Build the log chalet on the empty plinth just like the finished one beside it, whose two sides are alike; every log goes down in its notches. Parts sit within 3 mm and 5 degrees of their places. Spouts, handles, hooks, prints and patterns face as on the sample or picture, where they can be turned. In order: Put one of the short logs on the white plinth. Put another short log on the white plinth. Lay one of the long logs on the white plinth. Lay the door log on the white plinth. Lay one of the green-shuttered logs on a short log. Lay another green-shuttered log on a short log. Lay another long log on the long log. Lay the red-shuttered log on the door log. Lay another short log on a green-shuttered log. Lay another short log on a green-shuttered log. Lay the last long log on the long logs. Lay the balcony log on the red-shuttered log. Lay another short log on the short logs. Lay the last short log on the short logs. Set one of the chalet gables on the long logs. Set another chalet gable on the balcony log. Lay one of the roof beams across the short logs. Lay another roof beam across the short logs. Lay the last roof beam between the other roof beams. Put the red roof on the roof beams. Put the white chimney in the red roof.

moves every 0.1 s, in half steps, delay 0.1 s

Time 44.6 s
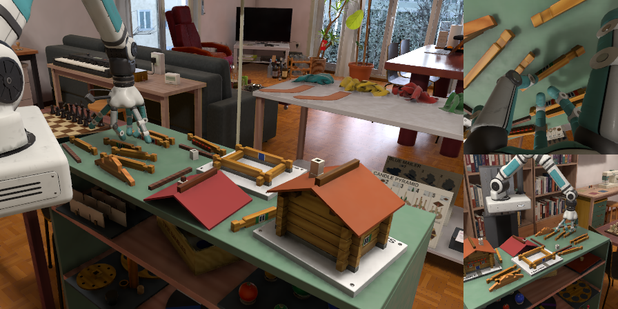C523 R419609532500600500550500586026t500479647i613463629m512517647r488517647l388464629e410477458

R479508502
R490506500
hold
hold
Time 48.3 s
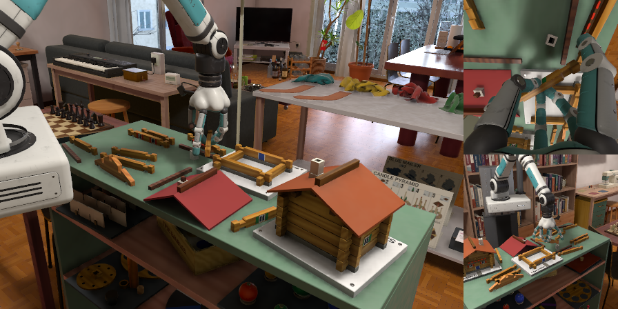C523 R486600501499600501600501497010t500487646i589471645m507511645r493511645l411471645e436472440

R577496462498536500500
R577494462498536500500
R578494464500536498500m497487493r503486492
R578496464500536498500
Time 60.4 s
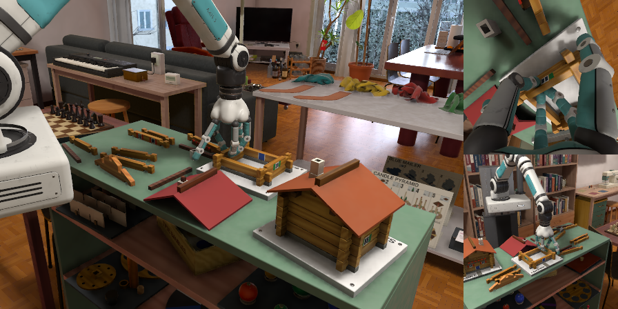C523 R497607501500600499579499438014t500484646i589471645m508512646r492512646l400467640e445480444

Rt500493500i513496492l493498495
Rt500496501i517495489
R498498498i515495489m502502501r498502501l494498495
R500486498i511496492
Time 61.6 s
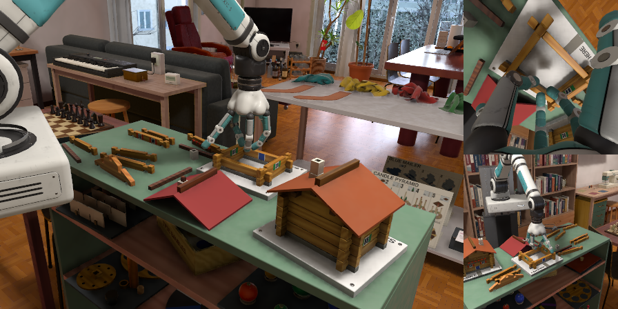C523 R510599491499600499561500420020t500483645i611464630m511515645r489515645l391465633e448477437

R549496461500536500500t500498501i501500499m501501501r499501501l496499496
R549496461500534498500m501501502r499501502l498499498
R547498460500534498500l494498495
R547498460500536500500r499501501
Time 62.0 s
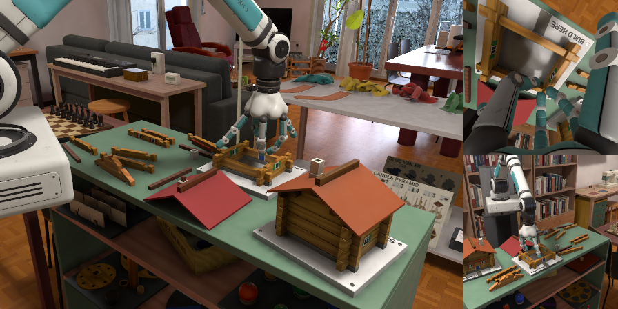C523 R520598483499600500537500407020t500483646i611464630m510515646r490515646l392465634e453479433

R547498460500536500500l496499496
R548498463500536498500l496499496
R547498460500536498500l497499497
R549498461500536500500l498499498
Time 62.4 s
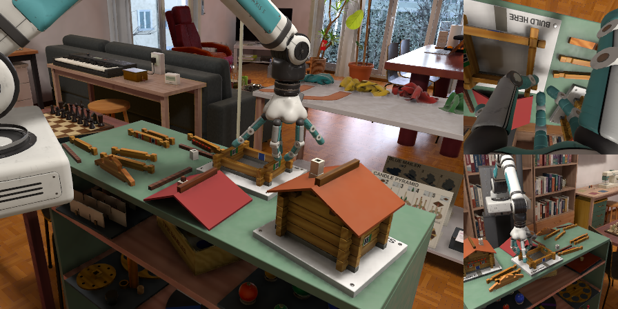C523 R531598475499600500511500401023t500481647i613464629m511516647r489516647l390465632e458481430

R549498461500534500500l497499497
R547500460500534500500l497499497
R546500462500536498500
R546510464500536498500
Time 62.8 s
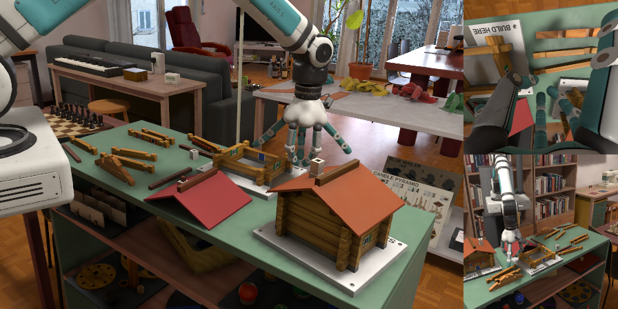C523 R541597466499600500484500401023t500481647i613464629m511516647r489516647l389464631e463484426

R542520463500536500500
R534532470500532500500
R525538478500528498500
R515540487498522498500
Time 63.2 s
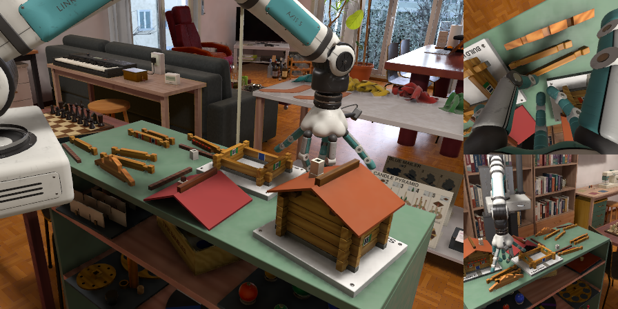C523 R550601459499600500458500409023t500481647i613464629m511516647r489516647l389464631e469490424

R508536491498516500500
R503530496
R498522498
R498512500
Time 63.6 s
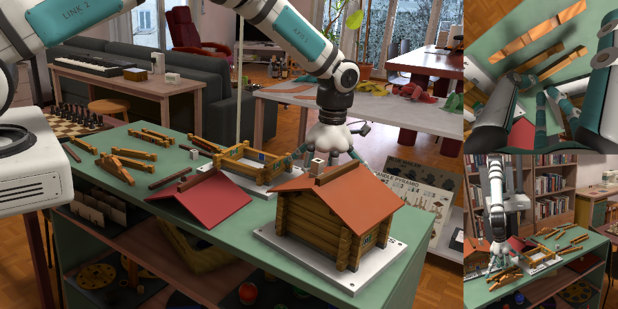C523 R553609458499600500447499415023t500481647i613464629m511516647r489516647l389464631e472496424

hold
hold
R498500498
R498502498
R498512498
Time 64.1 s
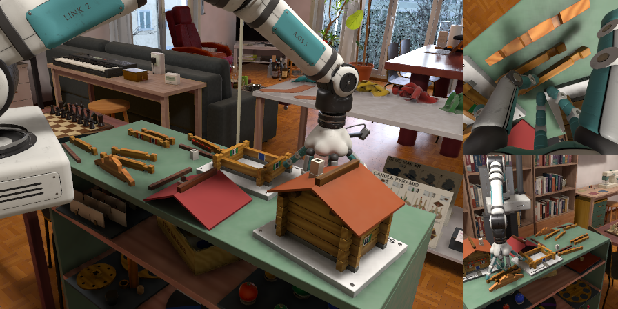C523 R553610458500600500448499415023t500481647i613464629m511516647r489516647l389464631e472496424

R498524498
R500526498
R500522500t500502500m499498500r501498500l498499498
R498514500t500505500m497495500r503496500
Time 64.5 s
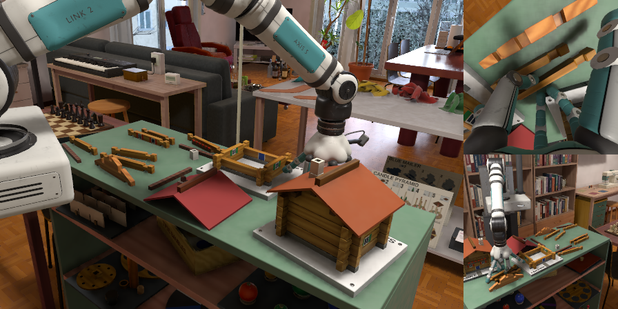C523 R553614458500600499448499415023t500481647i613464629m511516647r489516647l389464631e473498425

R498508498t500505500r503496500
Rt500505500m497495500r503495500l499500499
Rt500504498i499500501m497497498r502497498
Rt500510494i495501504m494492494r505493495l502501502
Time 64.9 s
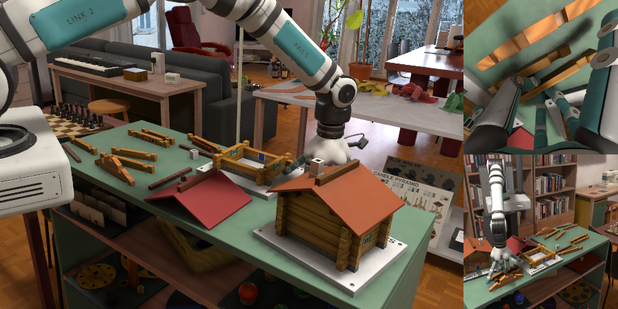C523 R553616458500600500448499415014t500485647i613464629m509512648r491512647l388463630e474499425

Rt500515490i494501505m492488491r508489491l505502504
Rt500513492i494502505m494490493r506491493l507502506
Rt500514491i494502505m494489493r506490493l507502506
R498492500t500516490i494502505m493488492r507488493l505501504
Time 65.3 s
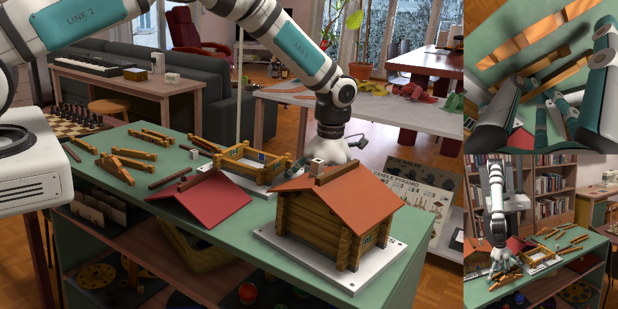C523 R553616458500600500448499415010t500487646i607465634m507511646r493511645l395466636e474499425

R498478500t500517489i494502505m493487491r507488492
R496462499502494500500i494502504r507487492l503501502
R494452501502484500500i494502504m493486491
R491454502500474498500i494502504
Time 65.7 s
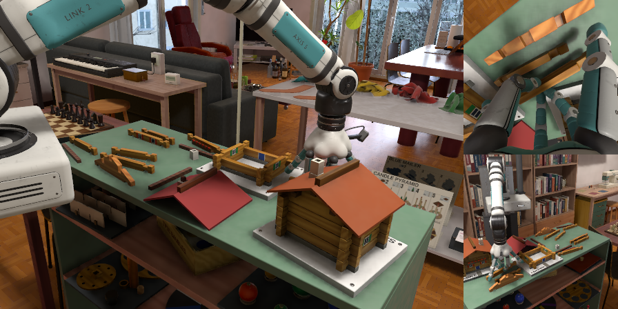C523 R552610458500600500451500413010t500487646i600468639m507510646r493511645l400467640e472496424

R487466504500466500500i494502504m493487491
R485478505500464500500
R485484505500462500500
R482486507500462500500
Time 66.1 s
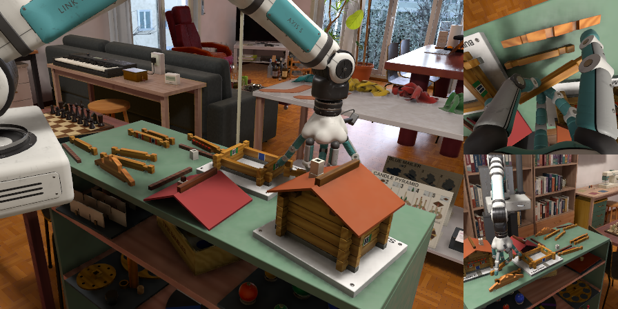C523 R550603459500600500474500403009t500487646i594470643m507510646r493510645l403468642e469491424

R482488509500462500500
R480490508500464500500
R480490508500464500500i500500499m494486491r506487492
R478492508500462500500
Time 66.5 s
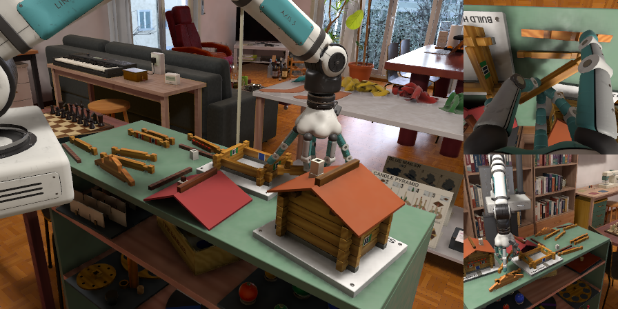C523 R546600461500600500502500400009t500487646i593470644m507510646r493510645l403468642e466487424

R478496508502462500500
R478496508502462500500i497501501r505487492
R480496510500464500500
R478498510500464500500
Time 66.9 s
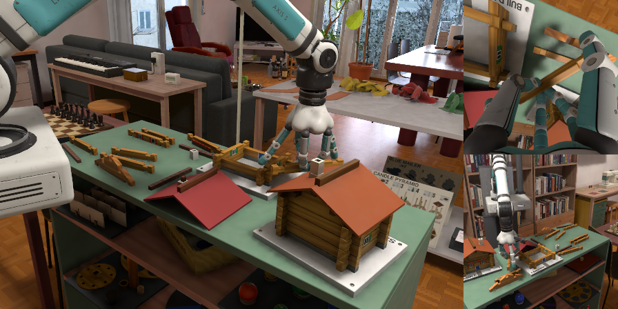C523 R542599464500600501531501405009t500487646i592470644m507510646r493510645l403468642e464484425

R478498510500462500500
R478496508500462500500
R478498508500464500500
R480498510500464500500m495486491
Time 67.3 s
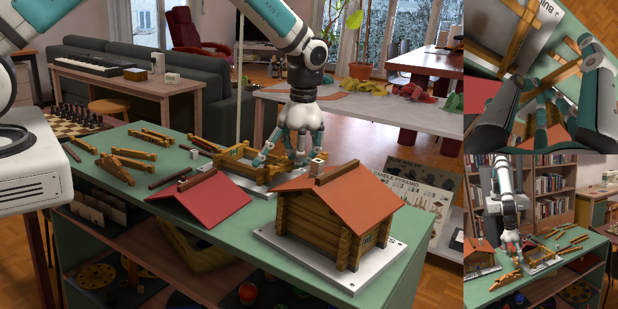C523 R537598466500600500556500417009t500487646i590471645m507510646r493510645l403468642e461482426

R478498510500462500500
R478498508502462500500
R478498508502464500500
R478498508500464500500
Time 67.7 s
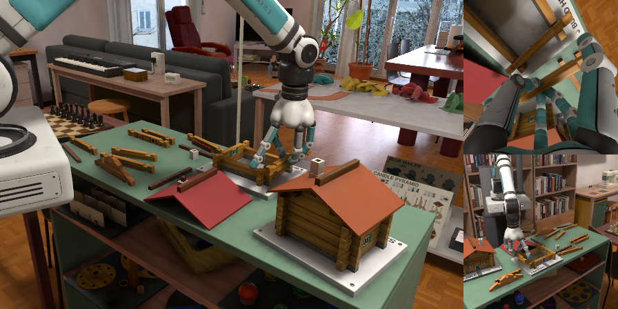C523 R532598469500600501577501436009t500487646i590471645m507510646r493510645l403468642e458480426

R480498510500462500500
R478500508500462500500
R478498508500462500500
R478498508500462500500
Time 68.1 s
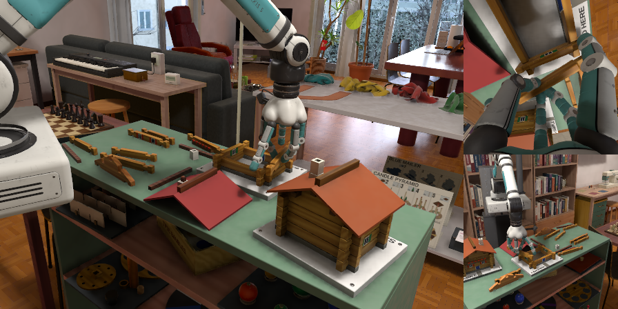C523 R528597471500600501592500461009t500487646i590471645m507510646r493510645l403468642e456478427

R478498510500464500500
R480498510500464500500m496486492r504487493
R480498508500462500500
R478500508500462502500
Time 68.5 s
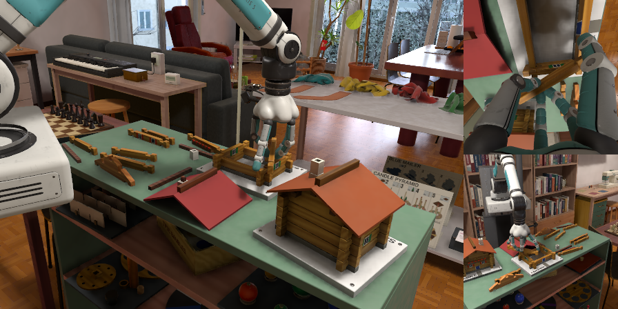C523 R523597474500600500599500488009t500487646i590471645m507510646r493510645l403468642e454476428

R478498508500462502500
R478498510500464500500
R478498508500464500500
R478498508502462500500
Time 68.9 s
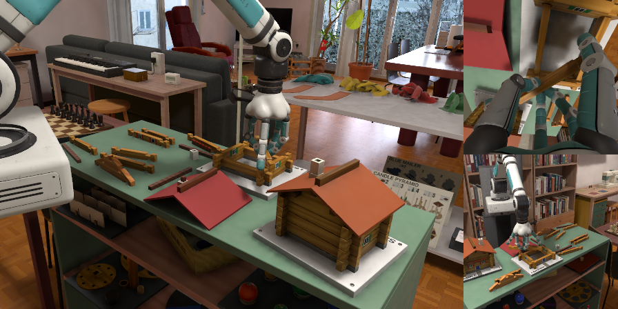C523 R519596476500600500599500517009t500487646i590471645m507510646r493510646l403468642e451475429

R478500508502462500500
R478500508500462500500
R480500508500464500500
R480502510500464500500
